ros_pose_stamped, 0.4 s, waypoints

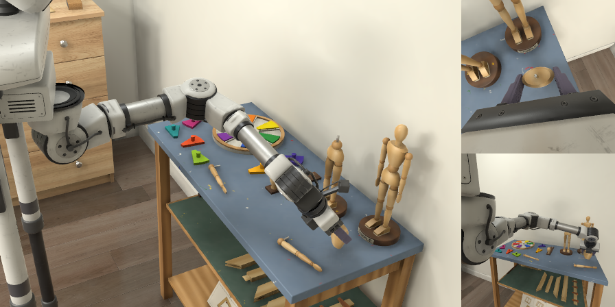R 894 -181 69, 63 10 -77, 15 -99 0, 59. Base. Camera 360 -1217 993, 20 82 -53, 98 -21 4
pose: {position: {x: 0.8945, y: -0.1811, z: 0.0695}, orientation: {x: -0.937, y: -0.069, z: -0.340, w: 0.027}}
gripper: {position: 0.0588}
base: {forward: 0.0000, left: 0.0000, turn_left: 0.000}

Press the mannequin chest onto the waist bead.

pose: {position: {x: 0.8760, y: -0.0957, z: 0.2008}, orientation: {x: -0.936, y: -0.113, z: -0.333, w: 0.018}}
gripper: {position: 0.0488}
